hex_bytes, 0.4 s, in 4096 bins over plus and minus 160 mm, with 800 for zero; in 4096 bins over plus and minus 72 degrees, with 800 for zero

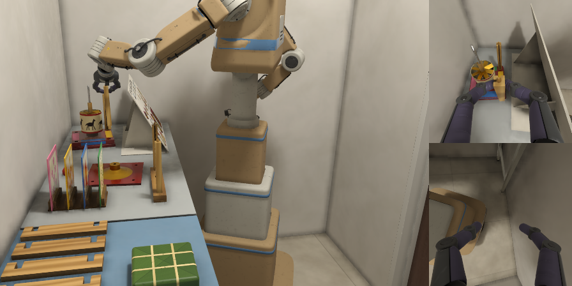R 87 603 1821, -38 92 10, -3 -12 99, 69, tips 0 -43 146, 0 42 147. L -430 312 1543, -23 64 73, 95 -1 31, 11, tips 0 13 145, 0 -15 146. Base. Camera 1341, 1 32 95, 100 -2 0

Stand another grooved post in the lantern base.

8008008008008008007318008008008008008008158039F28098017FCFF6800800800800800800800800800
